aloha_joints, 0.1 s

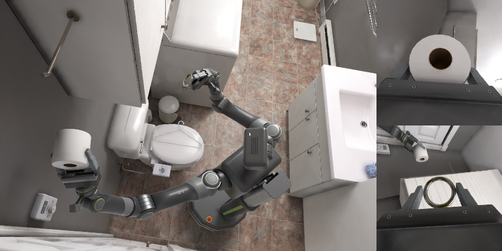R joints 78 -1 92 92 -45 61, 492 96 1484, -8 83 55, -16 -56 82, 70. L joints 79 88 52 140 -37 149, 412 653 1662, 57 -19 80, -55 -81 21, 100. Torso joints 656. Camera 44 569 2459, 27 -31 -91, -61 -78 9
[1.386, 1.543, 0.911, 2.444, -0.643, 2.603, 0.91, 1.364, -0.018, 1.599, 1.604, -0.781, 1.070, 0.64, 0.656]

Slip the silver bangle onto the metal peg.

[1.324, 1.566, 0.936, 2.531, -0.614, 2.564, 0.89, 1.346, -0.024, 1.613, 1.603, -0.785, 1.064, 0.55, 0.682]
